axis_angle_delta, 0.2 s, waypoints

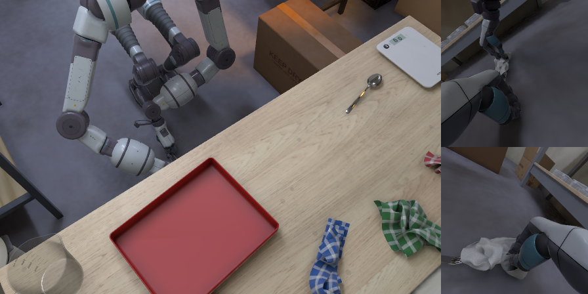R 691 -168 48, 0 0 -100, 51 86 0, 0, tips 20 48 153, 30 65 156, 6 65 152. L 414 -174 20, 0 1 -100, -100 -9 0, 0, tips 22 -49 152, 30 -65 154, 5 -66 154. Base. Camera 1401 -523 1790, -41 29 -87, 58 82 0

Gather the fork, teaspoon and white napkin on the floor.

right position: 0.4 -0.1 0.0; rotation: -0.02 -0.02 -1.00 0.5; thumb: 0.6 3.5 -1.5; index: -0.2 -2.6 -1.2; middle: 0.1 -0.5 -0.3
left position: 0.0 0.0 0.0; rotation: 0.16 -0.99 0.04 0.1; thumb: 0.8 -2.6 -1.1; index: -0.1 2.2 -1.1; middle: 0.1 1.0 -0.6
base: 0.0 0.0 0.0
